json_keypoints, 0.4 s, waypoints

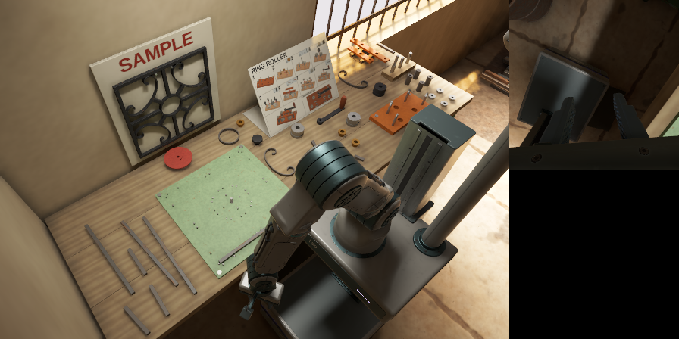R 392 -42 82, 0 1 -100, 51 -86 -1, 44. Base. Camera 624 214 1134, -38 -48 -79, -79 62 0
{"arm": {"points": [393.0, -43.0, 201.8, 376.1, -14.9, 82.1, 408.8, -69.4, 81.5]}, "base": [0.0, 0.0, 0.000]}

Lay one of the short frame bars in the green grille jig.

{"arm": {"points": [391.6, -44.4, 202.9, 375.2, -16.1, 83.2, 407.4, -70.9, 82.7]}, "base": [19.8, 0.4, 0.031]}
